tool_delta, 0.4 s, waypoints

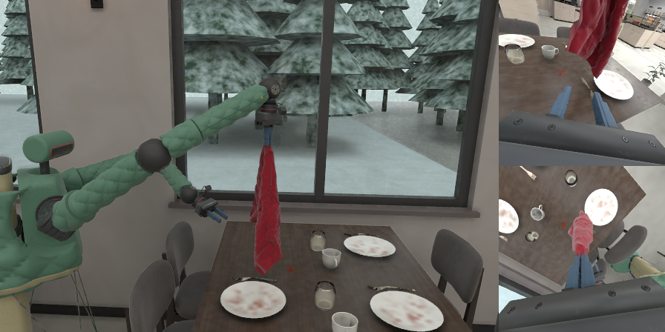R 76 252 1501, -1 100 0, -67 -1 -74, 2. L -118 631 1659, 78 37 -50, -54 0 -84, 41. Camera 843, 0 23 97, 100 -1 0

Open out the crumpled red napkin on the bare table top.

R483465495500501469501 L504488502501500500500
